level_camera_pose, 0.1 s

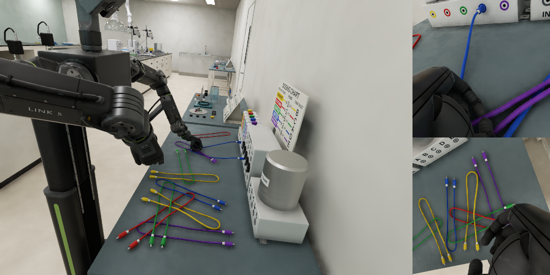R -114 264 508, -19 32 93, 41 88 -22, 11, tips 14 23 91, 15 56 92, 5 37 62, -8 34 55, -18 33 50. L 7 630 1175, 28 89 -35, -78 0 -62, 0, tips 15 -27 90, 16 -41 91, 6 -37 54, -8 -34 51, -18 -33 45. Base. Camera 628, 4 41 91, 100 -9 0
R471566377481532593541588478011t500500500i500500500m500500500r500500500l500500500 L502658544528589465422500438000t500500500i500500500m500500500r500500500l500500500 B500500500

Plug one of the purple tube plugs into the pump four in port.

R472566377i500499500r499500500l500500501 L502656544529589465422500438000t501488495i503511492m500499499r500500498l500499498
